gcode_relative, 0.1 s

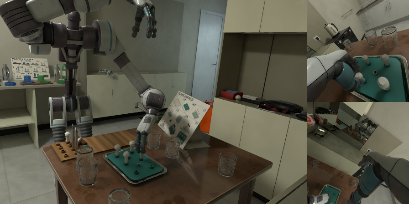R 683 123 621, 0 0 -100, 100 0 0, 119, tips 21 -14 152, 30 130 154, 6 130 155. L 631 185 80, 2 -3 -100, -72 69 -4, 20, tips 22 -38 153, 34 -79 154, 9 -77 154. Base. Camera 1494 -330 572, -81 53 -24, 53 85 7

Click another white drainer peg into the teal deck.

T2 G91 G1 X-0.1 Y0.0 Z-3.0 A0.0 B0.0 C0.0 S5.4
T2 M100 (thumb) -1.0 10.0 2.0
T2 M100 (index) 1.0 -6.0 1.0
T2 M100 (middle) 0.0 -3.0 0.0
